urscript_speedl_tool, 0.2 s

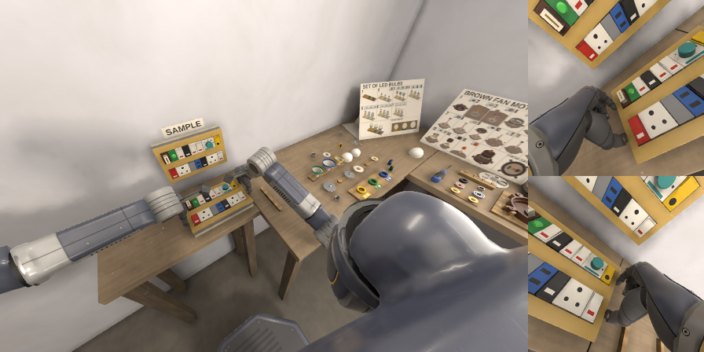R -81 541 482, 0 100 0, -56 0 83, 36, tips 13 12 124, 14 82 125, 7 43 74, -10 41 66, -21 40 59. L -283 540 342, 0 100 0, 56 0 -83, 34, tips 13 -13 125, 14 -80 125, 7 -44 74, -10 -41 65, -21 -39 59. Base. Head -35 45. Camera 582, 0 70 71, 100 0 0

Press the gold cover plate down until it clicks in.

speedl(in_tool([0.000, 0.000, 0.000, 0.00, 0.00, 0.00]), a=5) # right
rq_move(159) # right
set_thumb([0.000, 0.000, 0.000]) # right
set_index([0.000, 0.000, 0.000]) # right
set_middle([0.000, 0.000, 0.000]) # right
set_ring([0.000, 0.000, 0.000]) # right
set_little([0.000, 0.000, 0.000]) # right
speedl(in_tool([0.000, 0.000, 0.000, 0.00, 0.00, 0.00]), a=5) # left
rq_move(206) # left
set_thumb([-0.002, -0.017, -0.001]) # left
set_index([-0.001, 0.011, 0.000]) # left
set_middle([0.000, 0.000, 0.000]) # left
set_ring([0.000, 0.000, -0.005]) # left
set_little([0.005, 0.000, -0.006]) # left
set_base([0.000, 0.000, 0.00])
set_head([0.00, 0.00])
